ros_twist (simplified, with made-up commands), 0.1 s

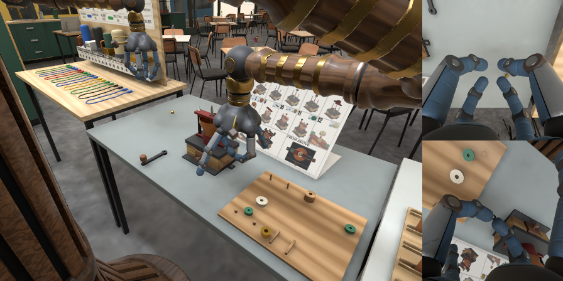R 412 -180 926, 0 0 -100, 24 97 0, 5, tips 0 -12 162, 124 0 173, 0 12 162, -126 0 172. L 501 391 1049, 0 0 -100, -71 71 0, 31, tips 0 25 179, 25 0 179, 0 -25 179, -25 0 178. Base. Camera -72 -517 1343, 64 57 -52, 67 -74 0

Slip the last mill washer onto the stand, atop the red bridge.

right_twist: {linear: {x: 0.138, y: 0.136, z: 0.101}, angular: {x: -0.01, y: -0.07, z: -0.65}}
right_gripper: {position: 0.000}
right_thumb: {thumb_x: 0.000, thumb_y: 0.000, thumb_z: 0.000}
right_index: {index_x: 0.000, index_y: 0.000, index_z: 0.000}
right_middle: {middle_x: 0.000, middle_y: 0.000, middle_z: 0.000}
right_ring: {ring_x: 0.016, ring_y: 0.000, ring_z: 0.002}
left_twist: {linear: {x: 0.000, y: 0.000, z: 0.000}, angular: {x: 0.00, y: 0.00, z: 0.00}}
left_gripper: {position: 0.031}
left_thumb: {thumb_x: 0.000, thumb_y: 0.000, thumb_z: 0.000}
left_index: {index_x: 0.000, index_y: 0.000, index_z: 0.000}
left_middle: {middle_x: 0.000, middle_y: 0.000, middle_z: 0.000}
left_ring: {ring_x: 0.000, ring_y: 0.000, ring_z: 0.000}
cmd_vel: {linear: {x: 0.000, y: 0.000}, angular: {z: 0.00}}
